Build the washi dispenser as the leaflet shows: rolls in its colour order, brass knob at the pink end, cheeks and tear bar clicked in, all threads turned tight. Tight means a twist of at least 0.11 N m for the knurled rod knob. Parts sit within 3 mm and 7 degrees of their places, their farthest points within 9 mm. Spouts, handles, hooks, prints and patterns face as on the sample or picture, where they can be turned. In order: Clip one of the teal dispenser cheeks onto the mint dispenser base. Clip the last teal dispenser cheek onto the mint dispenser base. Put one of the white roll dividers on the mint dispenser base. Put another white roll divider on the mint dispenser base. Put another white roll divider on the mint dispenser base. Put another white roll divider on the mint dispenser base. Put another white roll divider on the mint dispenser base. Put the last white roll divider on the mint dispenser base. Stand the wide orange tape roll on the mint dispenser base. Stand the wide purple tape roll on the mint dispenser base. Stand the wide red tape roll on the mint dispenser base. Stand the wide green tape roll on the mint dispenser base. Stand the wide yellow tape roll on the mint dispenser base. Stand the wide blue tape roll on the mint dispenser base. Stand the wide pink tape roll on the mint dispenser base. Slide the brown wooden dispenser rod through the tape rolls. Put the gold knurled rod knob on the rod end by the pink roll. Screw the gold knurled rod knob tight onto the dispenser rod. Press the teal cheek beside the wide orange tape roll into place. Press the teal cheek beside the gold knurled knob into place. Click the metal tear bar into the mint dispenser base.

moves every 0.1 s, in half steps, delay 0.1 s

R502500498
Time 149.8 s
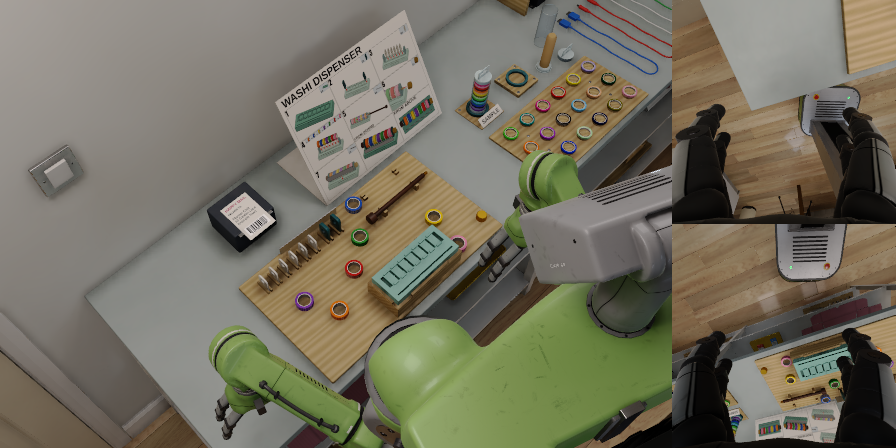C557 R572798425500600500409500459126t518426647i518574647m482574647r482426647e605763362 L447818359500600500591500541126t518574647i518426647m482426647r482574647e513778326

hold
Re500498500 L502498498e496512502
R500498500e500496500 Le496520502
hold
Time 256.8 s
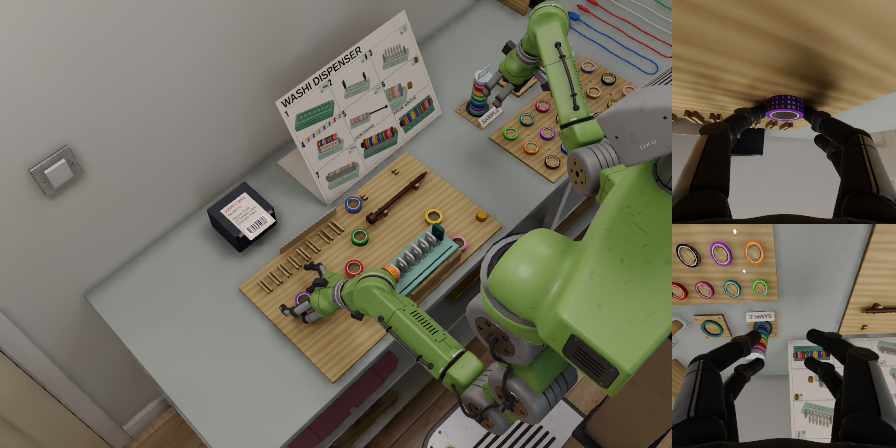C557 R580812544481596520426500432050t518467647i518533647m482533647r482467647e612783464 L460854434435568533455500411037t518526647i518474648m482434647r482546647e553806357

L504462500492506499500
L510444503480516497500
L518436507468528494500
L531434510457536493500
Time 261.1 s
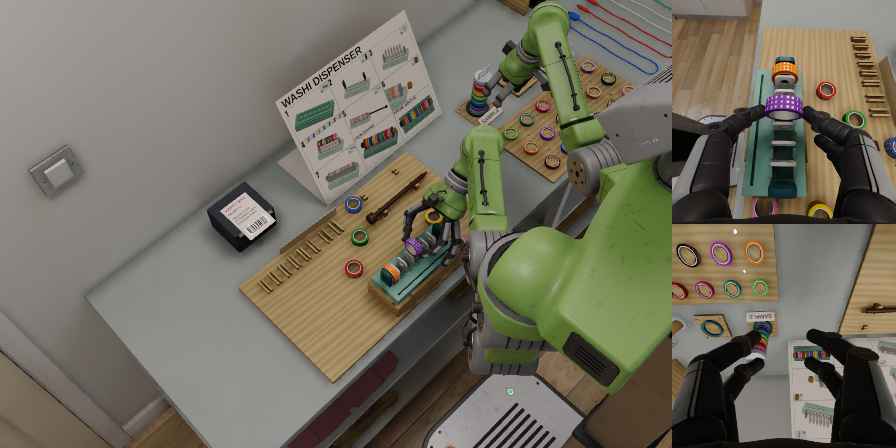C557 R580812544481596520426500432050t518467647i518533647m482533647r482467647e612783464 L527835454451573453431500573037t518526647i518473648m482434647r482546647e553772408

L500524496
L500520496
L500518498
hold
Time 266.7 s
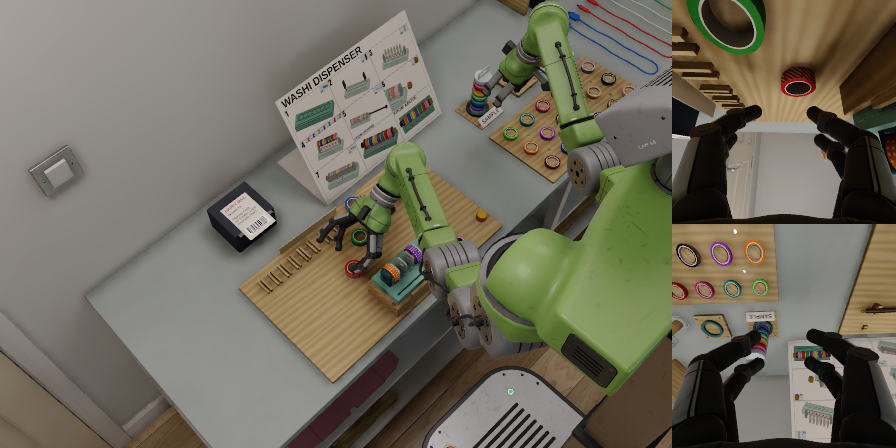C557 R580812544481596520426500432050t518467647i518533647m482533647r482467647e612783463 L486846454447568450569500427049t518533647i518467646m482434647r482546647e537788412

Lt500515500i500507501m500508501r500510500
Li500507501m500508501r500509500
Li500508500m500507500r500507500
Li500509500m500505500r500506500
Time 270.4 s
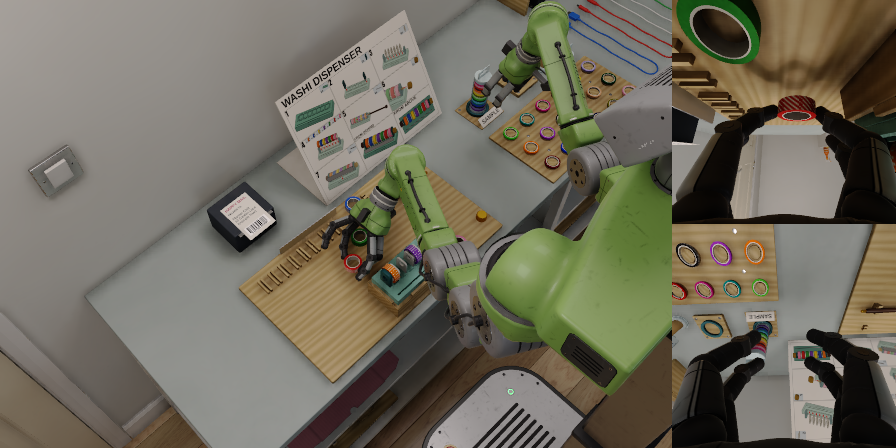C557 R580812544481596520426500432050t518467647i518533647m482533647r482467647e612782463 L486846454447569450566497425037t518540647i518487649m482449647r482561647e537789412

L512450497472538474500
L518456499468544470500
L522458499466546468500
L528460500466546468500
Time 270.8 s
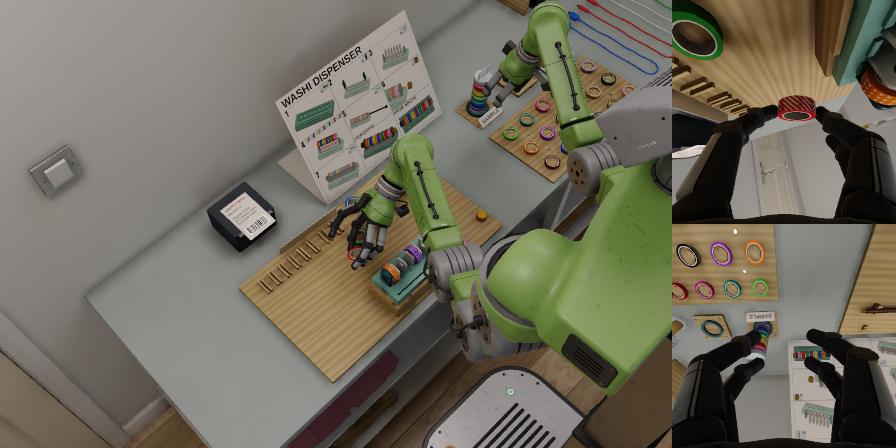C557 R580812544481596520426500432050t518467647i518533647m482533647r482467647e612782463 L489836454446569452540471413037t518540647i518487649m482449647r482561647e539787409

L532464502466546468500
L534468502466546468500
L538470501466546468500
L540472501466544468500
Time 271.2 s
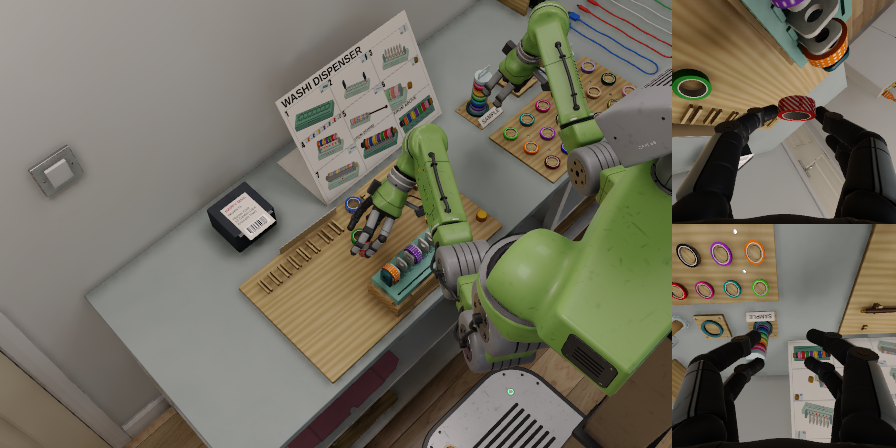C557 R580812544481596520426500432050t518467647i518533647m482533647r482467647e612782463 L495829455446570453502445416037t518540647i518487649m482449647r482561647e542782408

L542476501466544470500
L544480501466546470500
Re498502502 L546482503466546468500e516458505
L546484503466546466500
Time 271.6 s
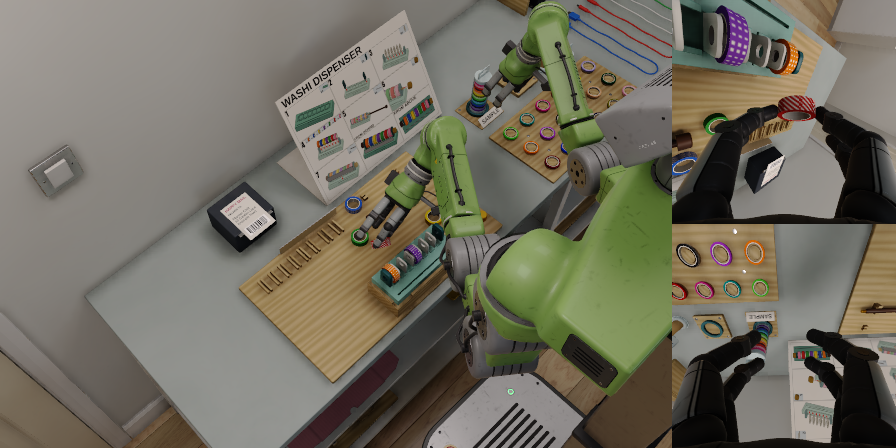C557 R580812544481596520426500432050t518467647i518533647m482533647r482467647e612782463 L505825456445570454464431438037t518540647i518487649m482449647r482561647e545775408

L546486503468544468500
L546492501468544468500
L548492501468544468500
L548494503466546468500e517484509
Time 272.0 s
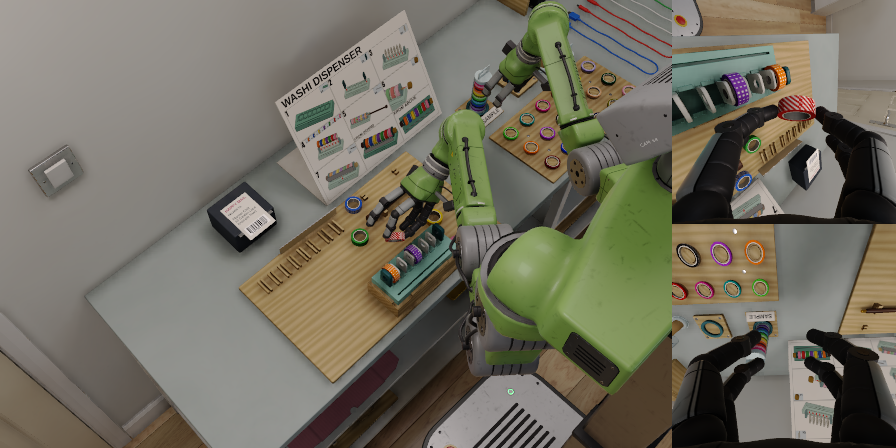C557 R580812544481596520426500432050t518467647i518533647m482533647r482467647e612783464 L514822457447571455433432472037t518540647i518487649m482449647r482561647e549767409

L548496503466546468500e517492509
L548500503468546468500e517498509
L546502503468546468500e517494511
L546510503466546468500e515496513
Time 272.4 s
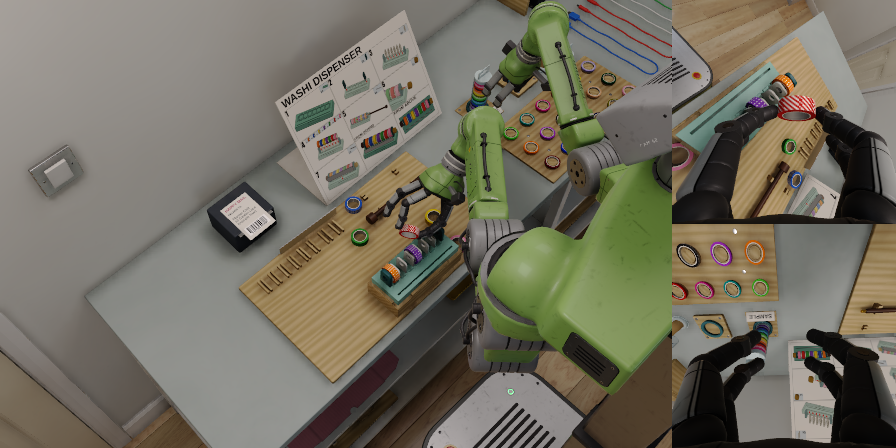C557 R580812544481596520426500432050t518467647i518533647m482533647r482467647e612783464 L524822458447572455416447512037t518540647i518487649m482449647r482561647e553765410

L544514503466544466500e515498515
L540518501468544466500e515502513
L536522502468544468500e513504511
L528528500470542470500
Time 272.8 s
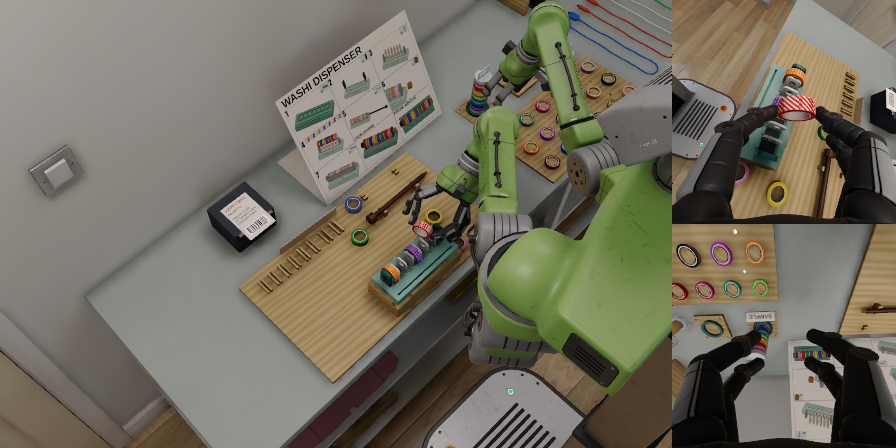C557 R580812544481596520426500432050t518467647i518533647m482533647r482467647e612783464 L533825459450573454417474550037t518540647i518487649m482449647r482561647e556764412

L520530499474538474500
L514524499483528481500
L508516497489518487500
L504506498493508492500
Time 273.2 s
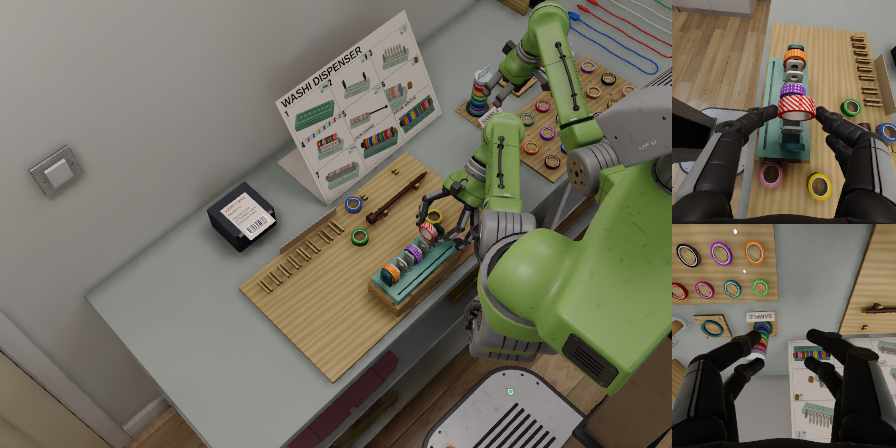C557 R580812544481596520426500432050t518467647i518533647m482533647r482467647e612783464 L537831460450573453430497571037t518540647i518487649m482449647r482561647e558766414

hold
L500498498502500500500
hold
hold
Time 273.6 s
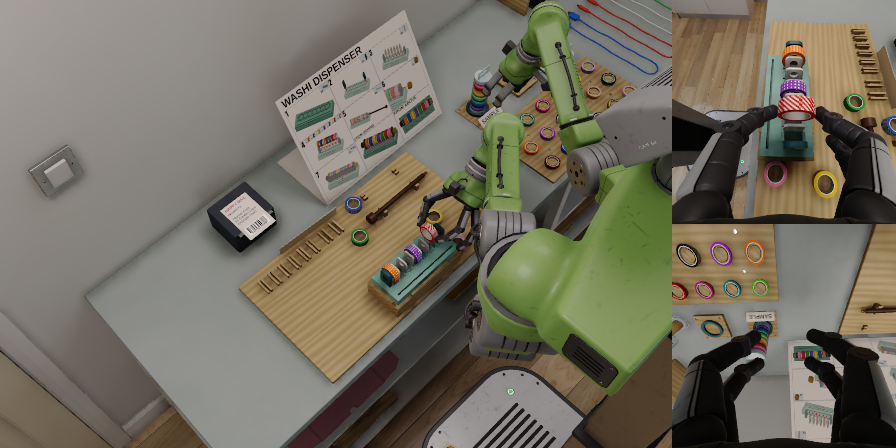C557 R580812544481596520426500432050t518467647i518533647m482533647r482467647e612783464 L538832460451573453431500573037t518540647i518487649m482449647r482561647e558766415

hold
hold
L498508498
L496518498
L496524496
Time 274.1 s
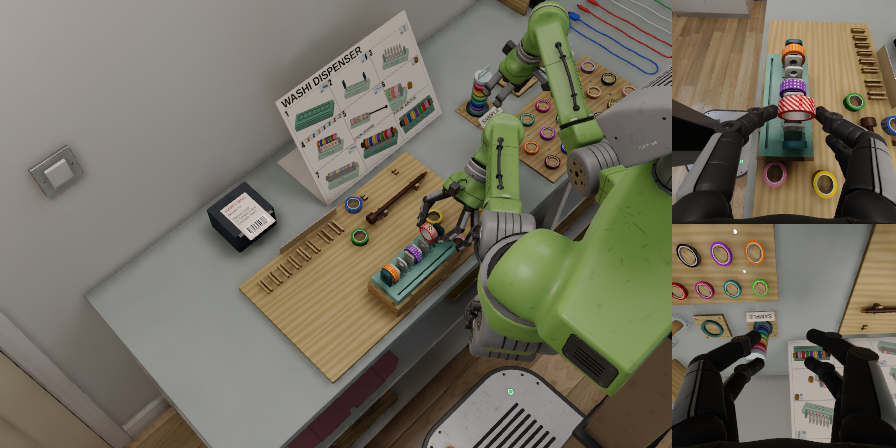C557 R580812544481596520426500432050t518467647i518533647m482533647r482467647e612783464 L537833460451573453431500573037t518540647i518487649m482449647r482561647e558767415

L500526496
L500526496
L500524498
L500522498
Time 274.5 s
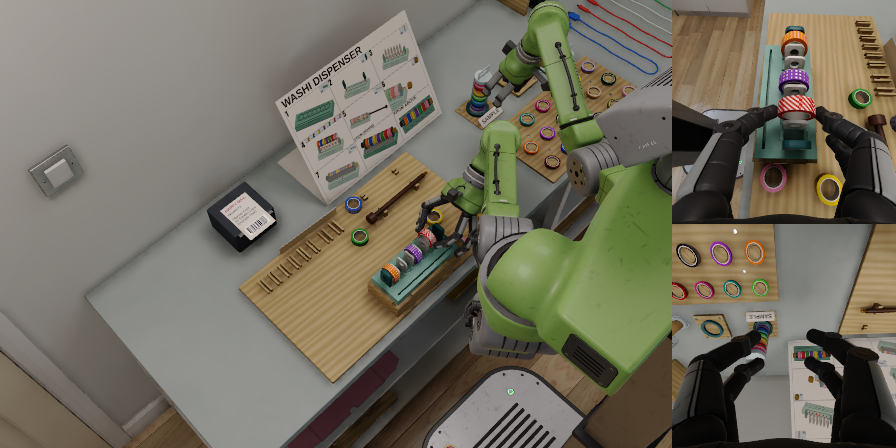C557 R580812544481596520426500432050t518467647i518533647m482533647r482467647e612783464 L537839460451573453431500572037t518540647i518487649m482449647r482561647e558771415

L500518498
L500510496
hold
hold
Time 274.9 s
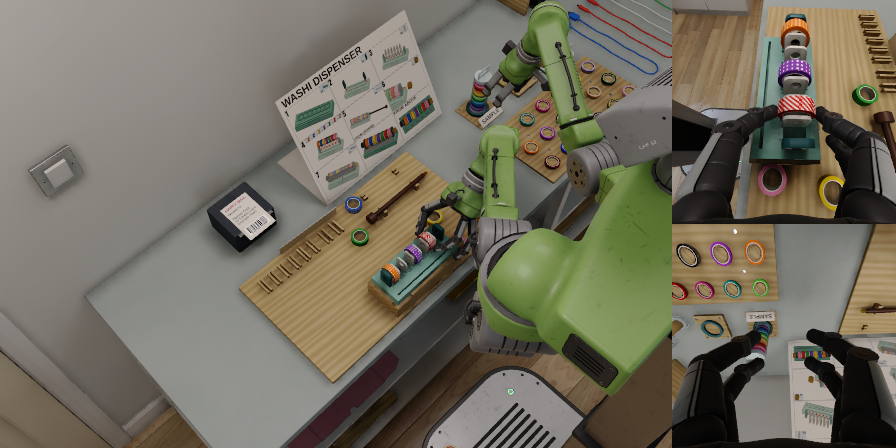C557 R580812544481596520426500432050t518467647i518533647m482533647r482467647e612783464 L537842460451573453431500572037t518540647i518487649m482449647r482561647e558774415

Lt500510500i500498500
Lt500517499i500496500
Lt500522498i500495500
Lt500506500i500497500
Lt500494501i500500499
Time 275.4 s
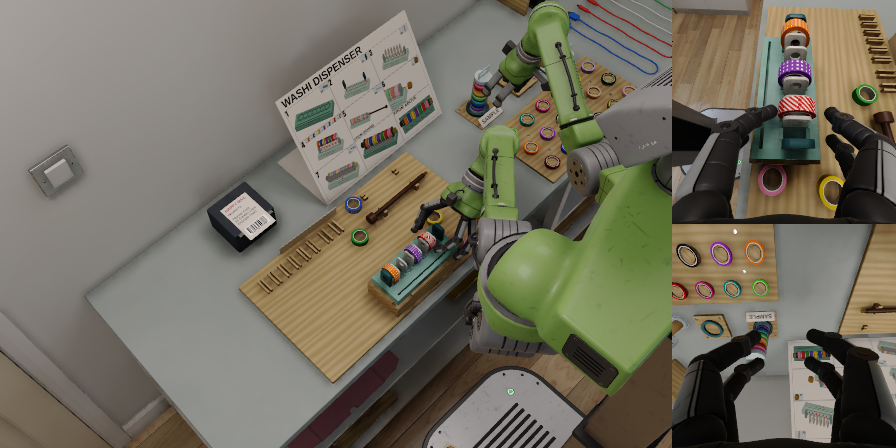C557 R580812544481596520426500432050t518467647i518533647m482533647r482467647e612783464 L537842460451573453431500573056t519556646i518484649m482449647r482561647e558774415

Lt500489501
Li500501499
Lt500496500i500500499
hold
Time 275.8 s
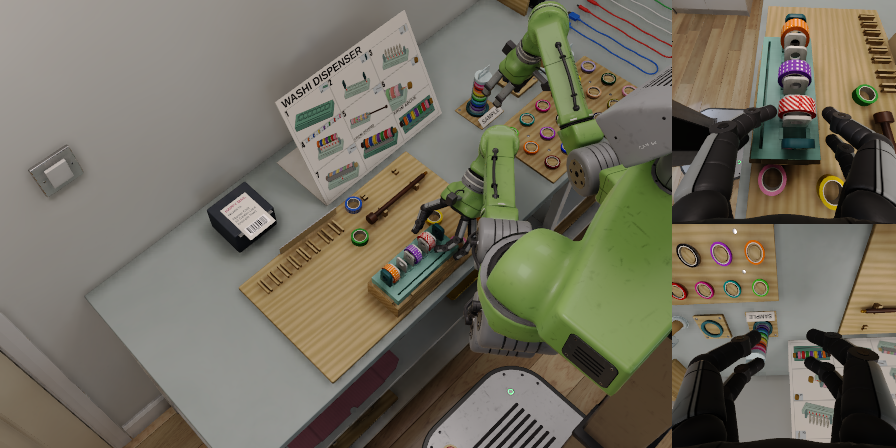C557 R580812544481596520426500432050t518467647i518533647m482533647r482467647e612783464 L537842460451573453431500573049t518549647i518484648m482449647r482561647e558774415

hold
hold
hold
hold
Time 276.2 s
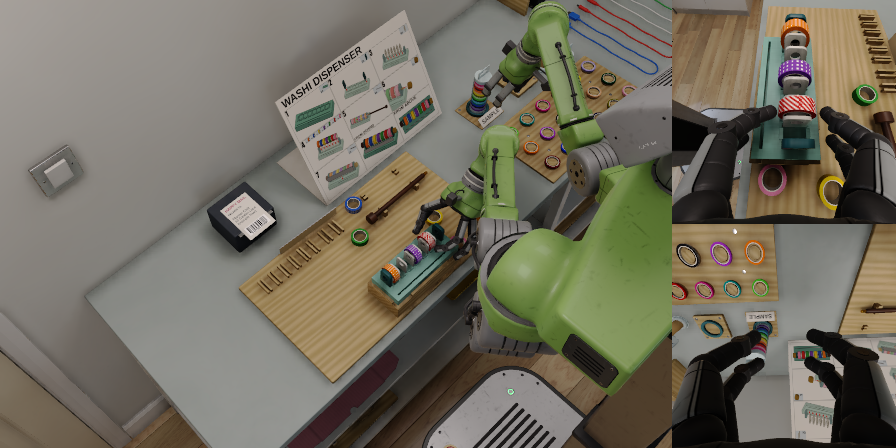C557 R580812544481596520426500432050t518467647i518533647m482533647r482467647e612783464 L537842460451573453431500573048t518548647i518484647m482449647r482561647e558774415

hold
hold
hold
hold
hold
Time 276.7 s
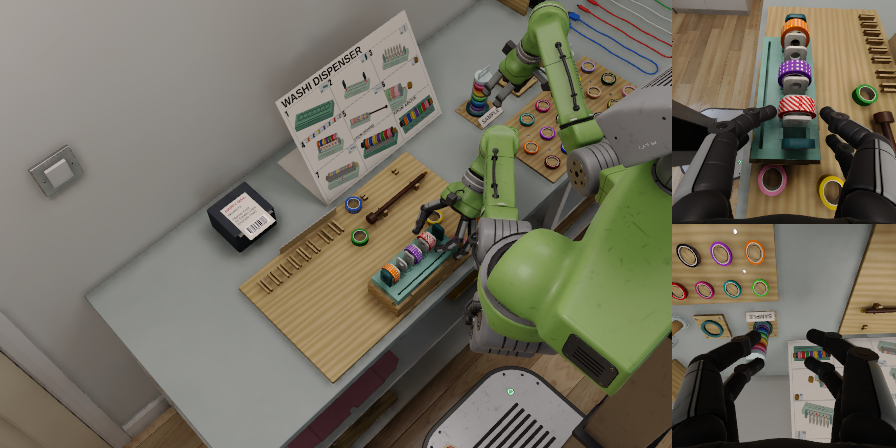C557 R580812544481596520426500432050t518467647i518533647m482533647r482467647e612783464 L537842460451573453431500573048t518548647i518484647m482449647r482561647e558774415

L500480498e500494500
L500460498e500486498
L500448498508490505500
L498448496517480513500
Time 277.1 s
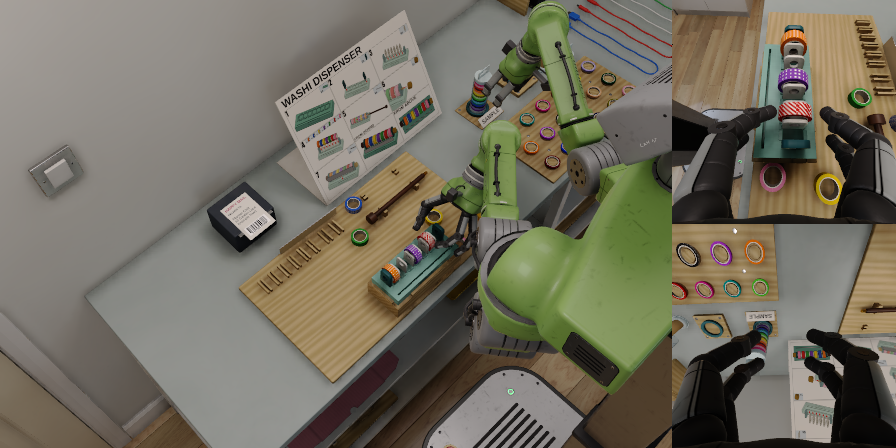C557 R580812544481596520427500432050t518467647i518533647m482533647r482467647e612783464 L537837460451574454431499572048t518548647i518484647m482449647r482561647e558772415

L494450496525468518500
L490450499534460524500
L484454501538454526500
L478460503536454526500
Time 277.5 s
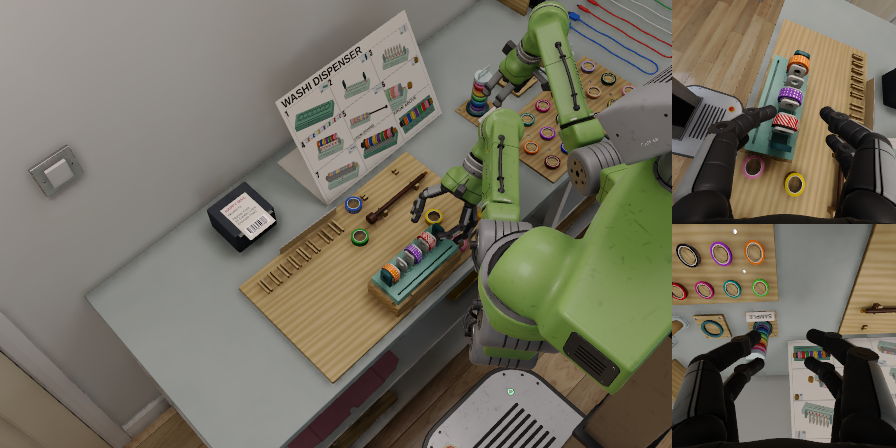C557 R580812544481596520426500432050t518467647i518533647m482533647r482467647e612783464 L536826460451576458418476551048t518548647i518484647m482449647r482561647e557768411

L468468506536456526500
L460478507536456526500e486500495
L457490509538456526500e484506495
L457498511538456526500e486506499
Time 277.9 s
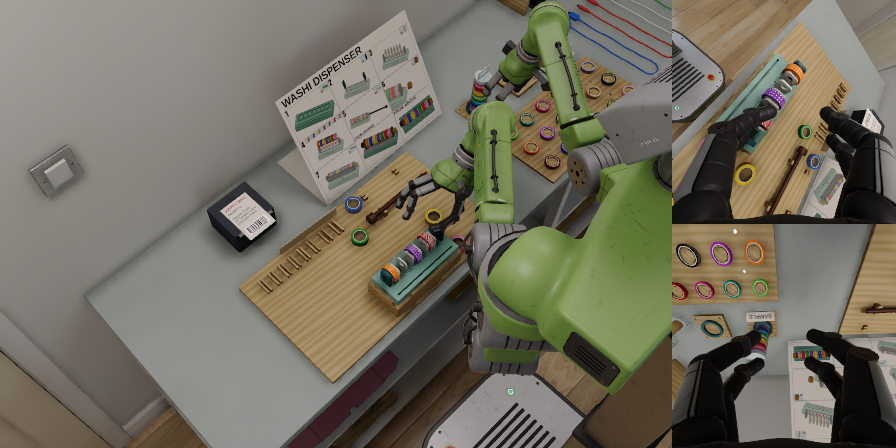C557 R580812544481596520426500432050t518467647i518533647m482533647r482467647e612783464 L529821462450578462413452514048t518548647i518484647m482449647r482561647e554767409

L455508509538456526500e486512499
L457514509538456526500
L457520509538454526500
L458520509540456525500
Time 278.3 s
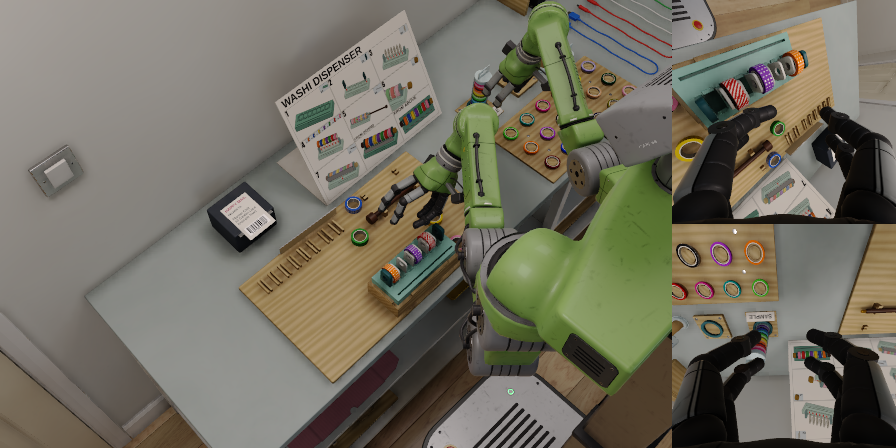C557 R580812544481596520426500432050t518467647i518533647m482533647r482467647e612783464 L520823465448579467426439472048t518548647i518484647m482449647r482561647e551770408

L458524509540456525500
L460526507538456526500
L460526509538456526500
L462528509538456526500
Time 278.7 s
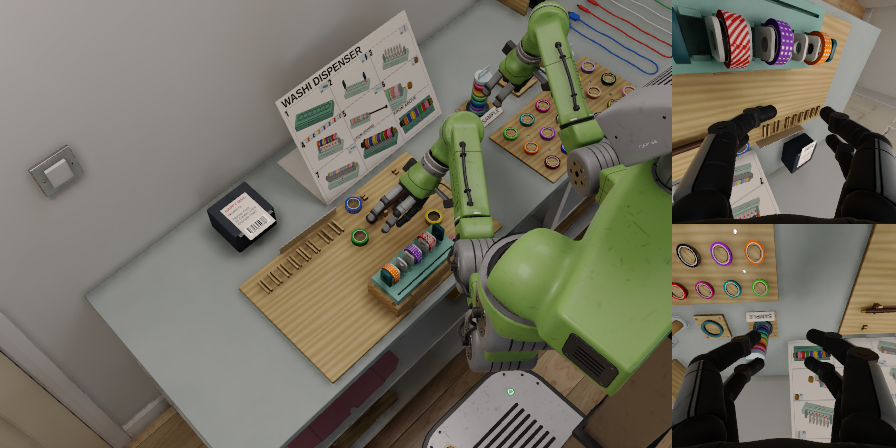C557 R580812544481596520426500432050t518467647i518533647m482533647r482467647e612783464 L511828468444577471452441435048t518548647i518484647m482449647r482561647e549779409

L464530508540456525500
L464530506540456525500
L464530506538456526500
L464530508538456526500
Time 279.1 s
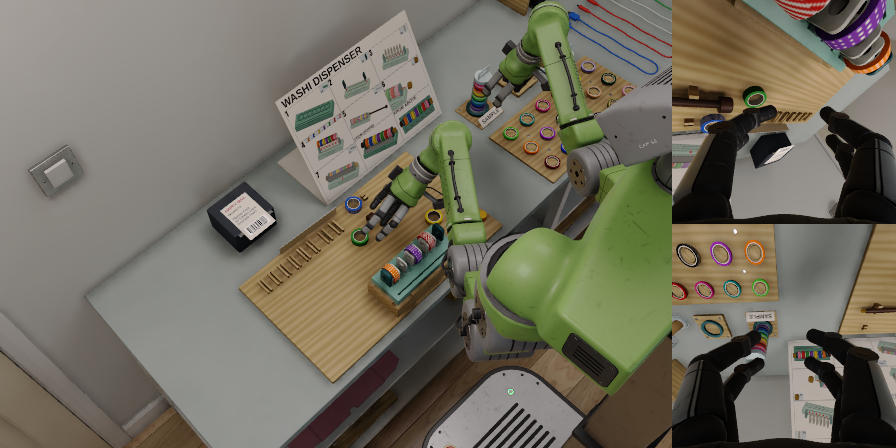C557 R580812544481596520426500432050t518467647i518533647m482533647r482467647e612783464 L503835470439575473487456411048t518548647i518484647m482449647r482561647e547785410

L464532508538456526500
L466532508540456525500
L468530506536460524500
L472526504532466522500
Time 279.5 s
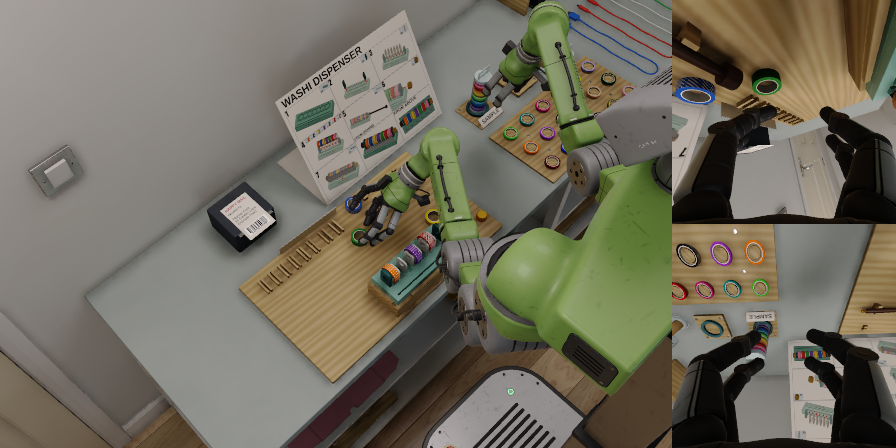C557 R580812544481596520426500432050t518467647i518533647m482533647r482467647e612783464 L496841472435570472522482404048t518548647i518484647m482449647r482561647e545787413

L480518503525474516500
L488512501519482509500
L494506500
L498502496502498502500
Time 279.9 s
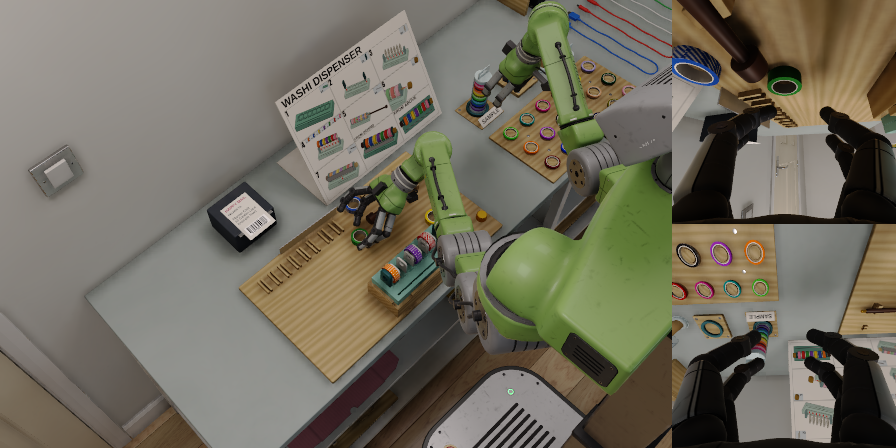C557 R580812544481596520426500432050t518467647i518533647m482533647r482467647e612783464 L492845473433568471539499408048t518548647i518484647m482449647r482561647e543786416

hold
hold
Lt500489500i500493499m500491499r500493500
Lt500485500r500490501
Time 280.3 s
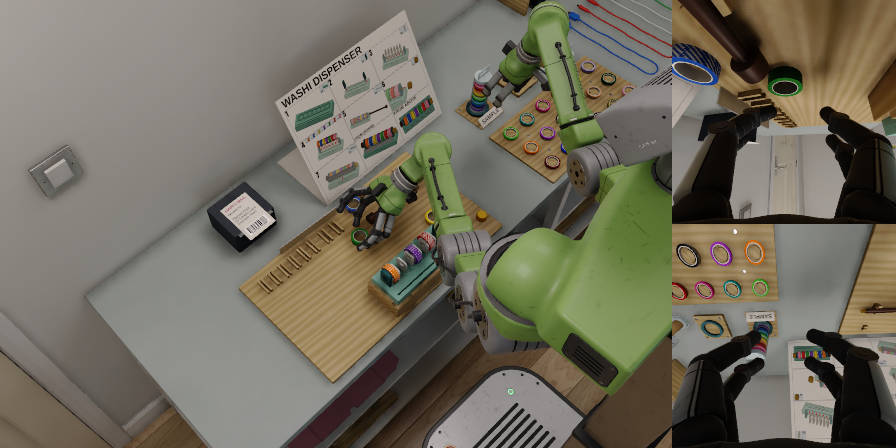C557 R580812544481596520426500432050t518467647i518533647m482533647r482467647e612783464 L492846473433568471540500408047t518547647i518484647m482449647r482561647e543786417

L500498498i500492500r500490501
Li500491501m500495500r500492500
Li500490500m500496500r500494499
Lm500496500
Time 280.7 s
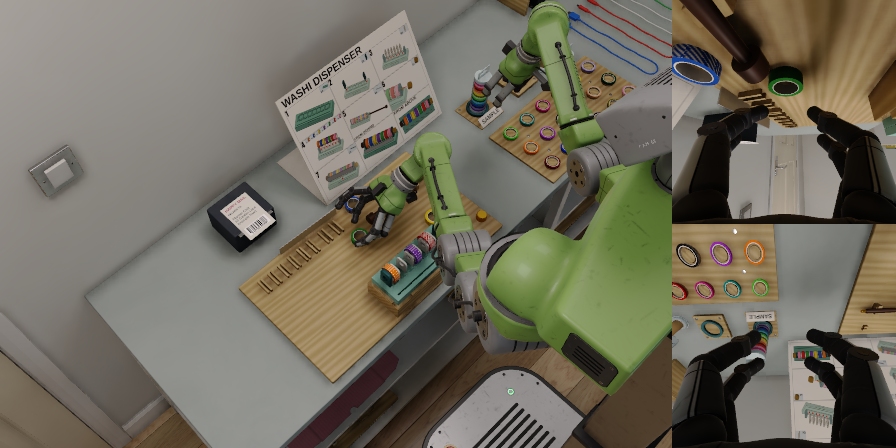C557 R580812544481596520426500432050t518467647i518533647m482533647r482467647e612783464 L492846474433568471539500408044t518533647i518473647m482439646r482549647e543786417

Lm500496500
Li500498500
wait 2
L500510496
L500524496
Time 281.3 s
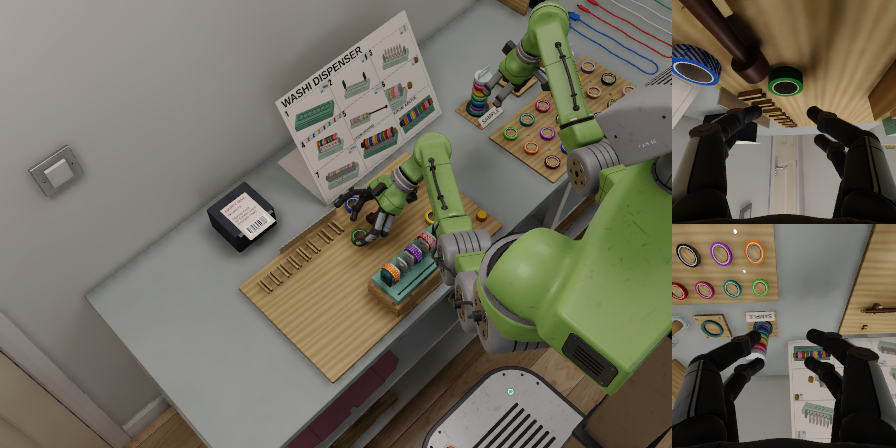C557 R580812544481596520426500432050t518467647i518533647m482533647r482467647e612783464 L492846474433568471539500408049t518533647i518467646m482434646r482546647e543786417

L500530494
L500528496502500500500
L502526496
L502520496
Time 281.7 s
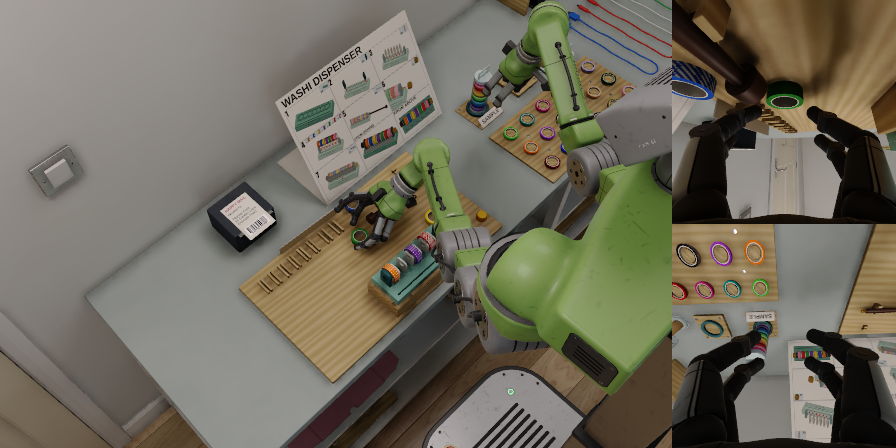C557 R580812544481596520426500432050t518467647i518533647m482533647r482467647e612783464 L492851473433568471540500408049t518533647i518467646m482434646r482546647e543785418

L502510496
hold
L500498498
hold
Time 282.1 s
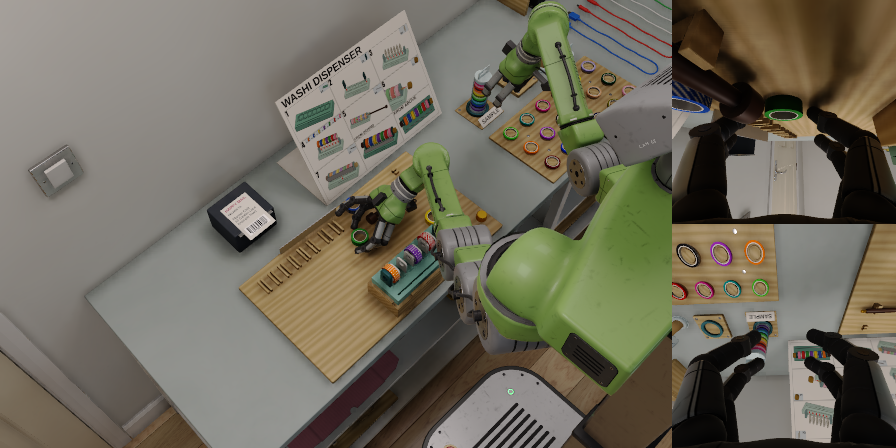C557 R580812544481596520426500432050t518467647i518533647m482533647r482467647e612783464 L492854473433568471539500408049t518533647i518467646m482434646r482546647e543785419

hold
Lt500493500i500508500
L500498496
Lt500495500i500508500
Lt500497500i500507500
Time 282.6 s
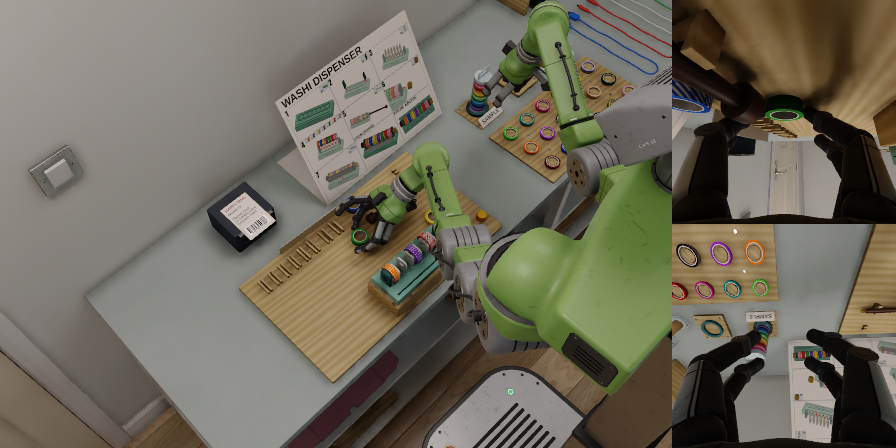C557 R580812544481596520426500432050t518467647i518533647m482533647r482467647e612783464 L492854473433568471539500408039t518528647i518473647m482434646r482546647e543785419

Lt500496499i500509500
Lt500494498i500509499
Lt500492498i500511498
Lt500491497i500513496
Lt500490497
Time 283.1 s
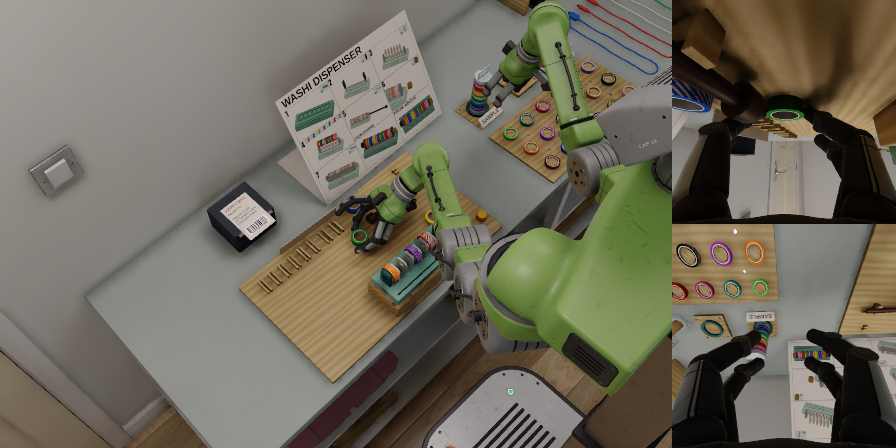C557 R580812544481596520426500432050t518467647i518533647m482533647r482467647e612783464 L492854473433568471539500408038t518528647i518474648m482434646r482546647e543785419

hold
hold
L500480496498504498500
L502462496494508494500
L506454494483520489500
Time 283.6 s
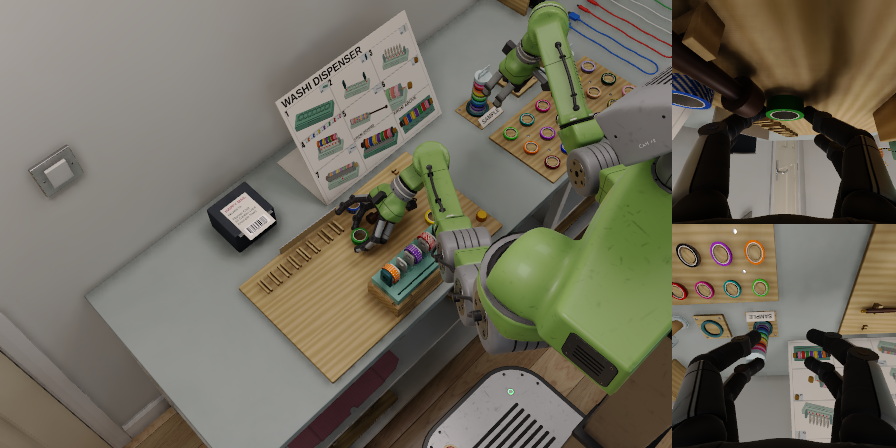C557 R580813544481596520426500432050t518467647i518533647m482533647r482467647e612783464 L492852473433569472538499407037t518527646i518474647m482434646r482546647e543786418

L510456493471532482500
L515456491464542476500
L519454491462546474500
L525456486460546475500
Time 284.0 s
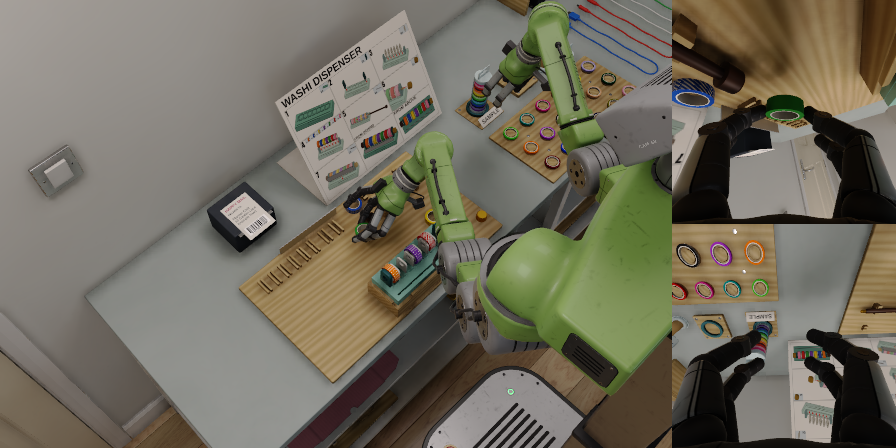C557 R580812544481596520426500432050t518467647i518533647m482533647r482467647e612783464 L494843472436572474513476404037t518527646i518474647m482434646r482546647e544788413

L527456486458546475500
L529458486458546475500
L531460486460546475500
L533462486460546475500
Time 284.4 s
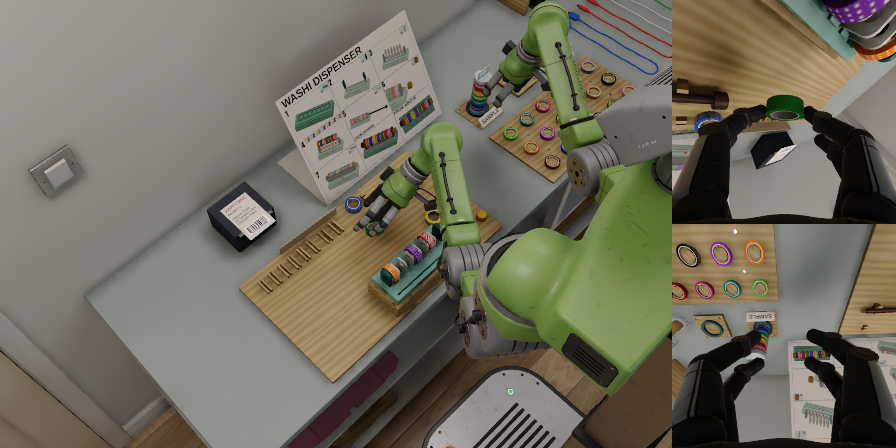C557 R580812544481596520426500432050t518467647i518533647m482533647r482467647e612783464 L500834470440576473476451416037t518527646i518474647m482434646r482546647e545787410

L533464484460546475500
L535466484460546475500
L537468483460546473500
L537470483458546473500
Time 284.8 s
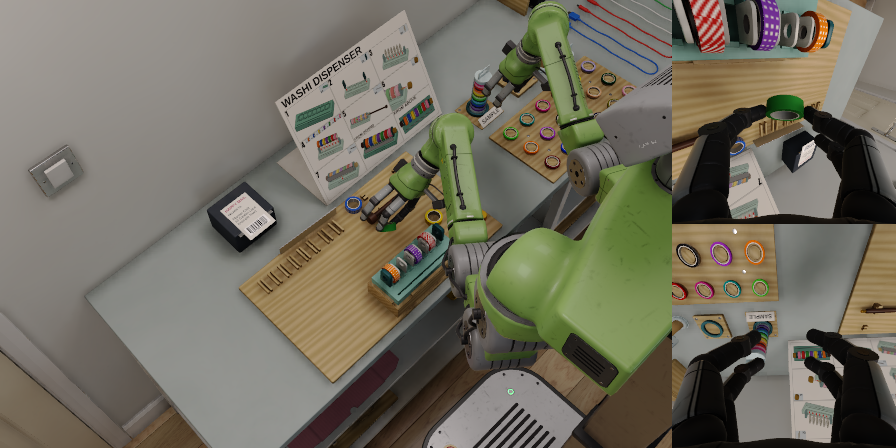C557 R580812544481596520426500432050t518467647i518533647m482533647r482467647e612783464 L508827467445578471442439446037t518527646i518474647m482434646r482546647e547782408

L539472483458546475500
L541476483460546475500
L543478483460546475500
L545484481460546473500
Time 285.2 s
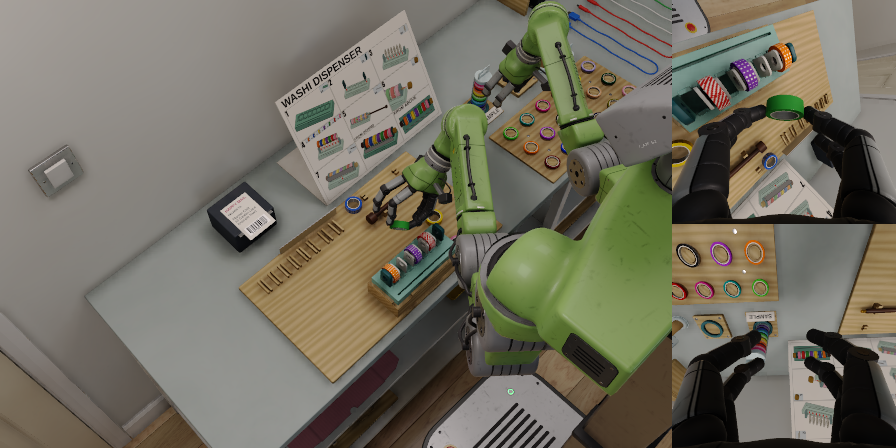C557 R580812544481596520426500432050t518467647i518533647m482533647r482467647e612783464 L516822464449579466420442487037t518527646i518474647m482434646r482546647e549774408

Re500502502 L545490481460546473500e513446507
L543502481460546473500
L541512483460546475500e515482509
L535526484460544475500e513508511
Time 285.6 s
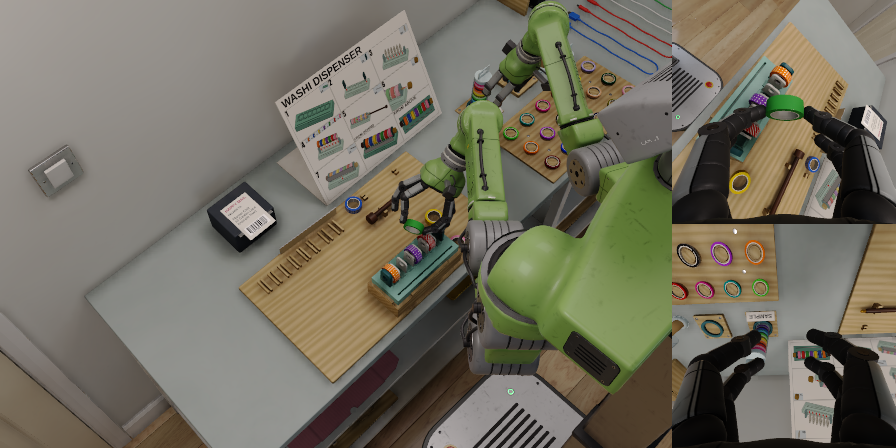C557 R580812544481596520426500432050t518467647i518533647m482533647r482467647e612783464 L525821460451577460413461531037t518527646i518474647m482434646r482546647e552764408

Re500496502 L527534486462544474500e511516513
L517538491464542474500e507516516
Re500498502 L512538493468538478500e505520516
L506530496477528484500e503516512
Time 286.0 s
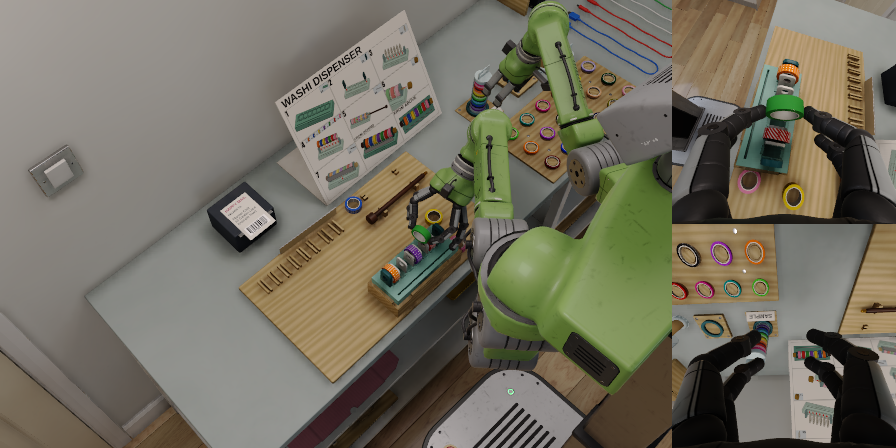C557 R580812544481596520426500432050t518467647i518533647m482533647r482467647e612783464 L530828458451574454424488563037t518527646i518474647m482434646r482546647e554766411

Re500498502 L504518496485518489500e503510508
L502508498494510494500
hold
hold
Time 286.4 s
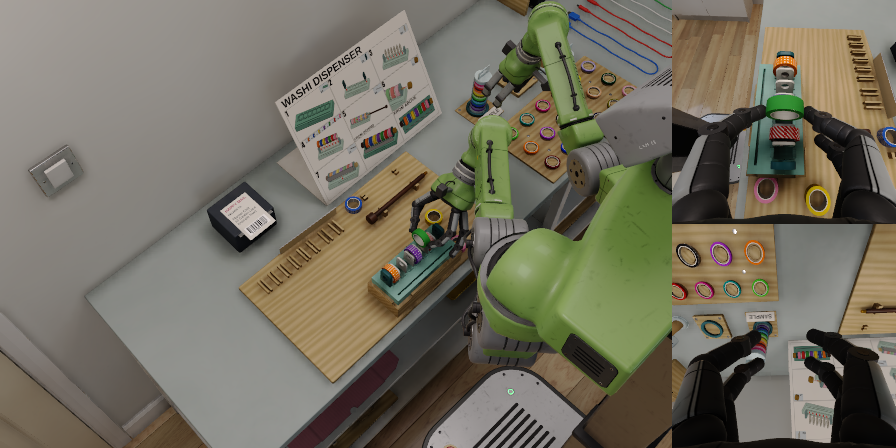C557 R580813544481596520426500432050t518467647i518533647m482533647r482467647e612783464 L531832458450573453432500573037t518527646i518474647m482434646r482546647e555769412

hold
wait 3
L500508496
L500518496
L500524496
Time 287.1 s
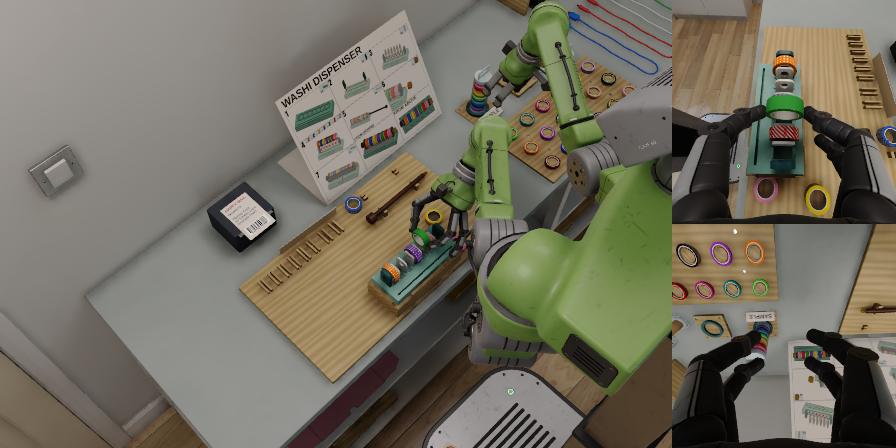C557 R580812544481596520426500432050t518467647i518533647m482533647r482467647e612783464 L531832458450573453431500573037t518527646i518474647m482434646r482546647e555769412

L500524496
L500524496
L500524498
L500522498
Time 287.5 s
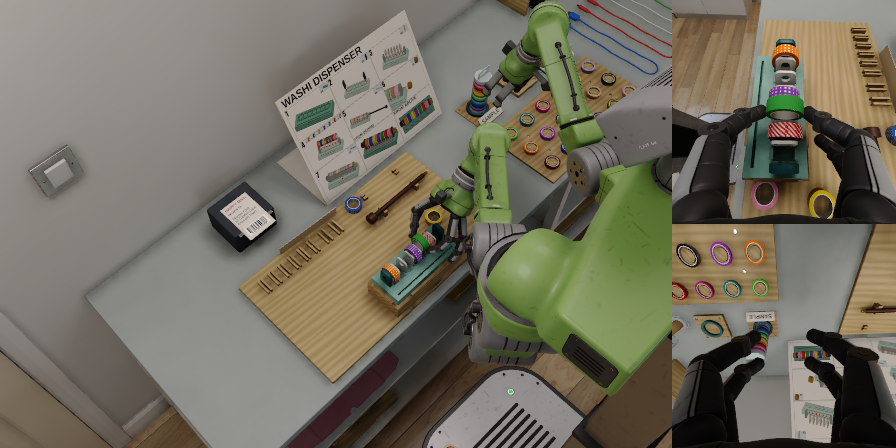C557 R580812544481596520426500432050t518467647i518533647m482533647r482467647e612783464 L531838458450573453431500573037t518527646i518474647m482434646r482546647e555773413

L500518498
L500510496
hold
hold
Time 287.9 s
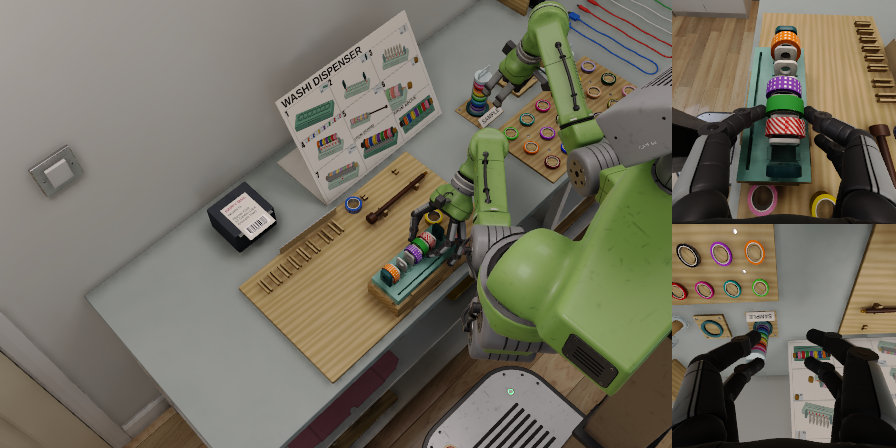C557 R580812544481596520426500432050t518467647i518533647m482533647r482467647e612783464 L531842458450573453431500573037t518527646i518474647m482434646r482546647e555776413

Lt500504500i500494500
Lt500507500i500491500
Lt500509500i500490500
Lt500504500i500495500
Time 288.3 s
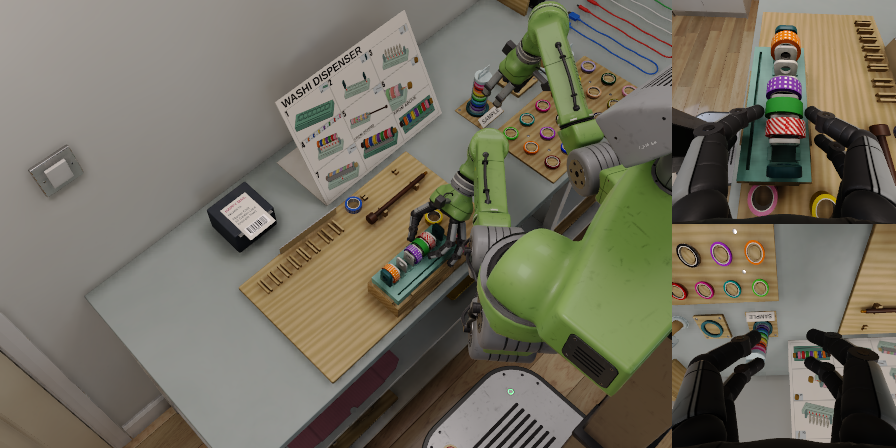C557 R580812544481596520426500432050t518467647i518533647m482533647r482467647e612783464 L531842458450573453431500573048t518532646i518468647m482434646r482546647e555776413

Lt500499500i500500499
Li500502499
hold
Li500501500
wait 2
R491504487494506500500 L500478498
